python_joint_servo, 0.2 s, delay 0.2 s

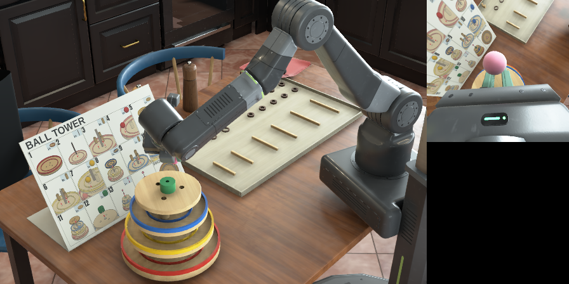R joints -96 53 62 -28 89 135, 167 565 245, 50 -32 -81, -54 -84 0, 15. Torso joints 478. Base. Camera -1066 1063 1152, 75 -37 -55, -44 -90 -1
arm.servo_j([-1.668, 0.922, 1.088, -0.484, 1.554, 2.351])
arm.gripper.move(0.015)
torso.move(0.478)
base.move(0.000, 0.000, 0.000)

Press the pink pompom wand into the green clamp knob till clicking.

arm.servo_j([-1.740, 0.996, 0.921, -0.481, 1.643, 2.314])
arm.gripper.move(0.000)
